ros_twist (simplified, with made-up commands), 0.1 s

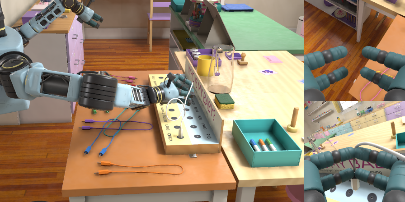R 659 -273 171, 100 2 1, 3 -92 -38, 0, tips 19 -5 109, 19 7 109, -19 8 108, -19 -8 108. L 592 480 238, 75 15 -64, 20 -98 0, 18, tips 19 17 109, 19 -17 109, -19 -17 109, -19 17 109. Base. Camera -73 -1308 696, 44 80 -42, 88 -47 2

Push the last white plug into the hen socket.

right_twist: {linear: {x: 0.020, y: 0.008, z: -0.064}, angular: {x: -0.84, y: 0.15, z: -0.50}}
right_gripper: {position: 0.000}
right_thumb: {thumb_x: 0.000, thumb_y: 0.000, thumb_z: 0.000}
right_index: {index_x: 0.000, index_y: 0.000, index_z: 0.000}
right_middle: {middle_x: 0.000, middle_y: -0.009, middle_z: -0.002}
right_ring: {ring_x: 0.000, ring_y: 0.000, ring_z: 0.000}
left_twist: {linear: {x: -0.002, y: 0.004, z: 0.000}, angular: {x: 0.00, y: 0.00, z: 0.00}}
left_gripper: {position: 0.018}
left_thumb: {thumb_x: 0.000, thumb_y: 0.000, thumb_z: 0.000}
left_index: {index_x: 0.000, index_y: 0.000, index_z: 0.000}
left_middle: {middle_x: 0.000, middle_y: 0.000, middle_z: 0.000}
left_ring: {ring_x: 0.000, ring_y: 0.000, ring_z: 0.000}
cmd_vel: {linear: {x: 0.000, y: 0.000}, angular: {z: 0.00}}
